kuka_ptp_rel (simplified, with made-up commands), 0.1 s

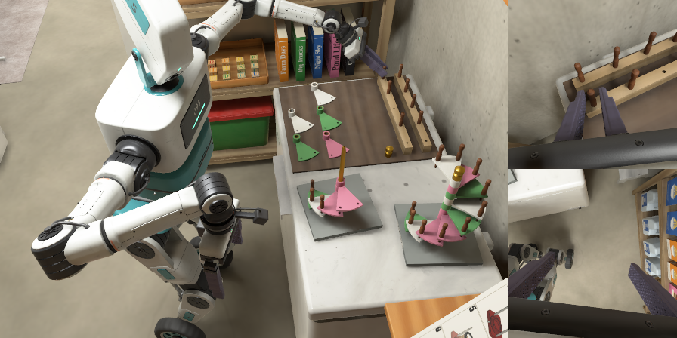R joints -7 111 29 114 -61 100 -147, 338 -380 254, 0 0 -100, 0 -100 0, 128. L joints 79 80 -92 77 -85 31 -4, 599 584 79, 73 1 -68, 2 -100 1, 24. Torso joints 360. Base. Camera 603 -910 1248, -21 62 -76, 96 26 -6

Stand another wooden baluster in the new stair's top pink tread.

L: PTP_REL {A1 -0.07, A2 -0.05, A3 -0.06, A4 0.00, A5 -0.06, A6 -0.12, A7 0.08}
